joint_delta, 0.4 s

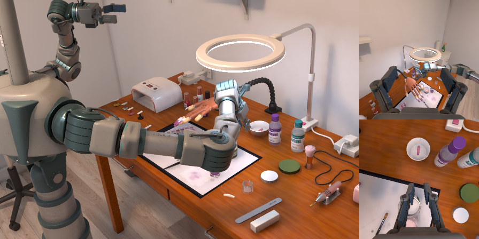R joints 70 51 -66 92 -119 71 29, 635 -307 107, 46 6 -89, 15 -99 1, 22. L joints 79 23 -23 133 -117 77 32, 409 5 553, 54 -84 -7, -84 -54 -4, 96. Torso joints 287. Base. Camera -427 -1076 915, 60 62 -50, 67 -73 -10

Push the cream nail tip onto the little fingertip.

R491598508569641546279500 B500500500
